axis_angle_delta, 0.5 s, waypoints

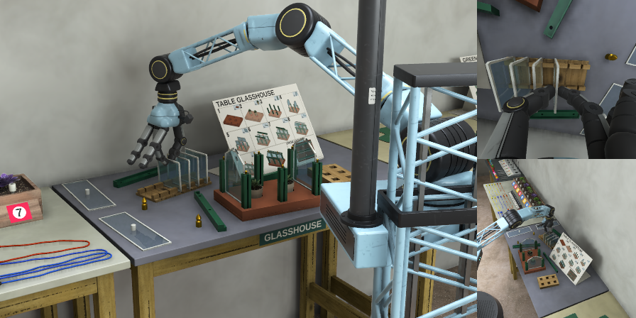R 728 570 110, -1 2 -100, -61 79 3, 1, tips 0 -14 177, 30 122 159, 0 11 179, -30 119 162. Base. Camera -1418 648 792, 94 -13 -31, -14 -99 -1

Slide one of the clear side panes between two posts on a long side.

position: 0.0 0.0 7.4; gripper: 0.0; thumb: 0.0 1.5 -0.8; index: 0.0 -1.2 0.9; middle: 0.0 -2.3 -1.2; ring: 0.0 -0.9 0.7
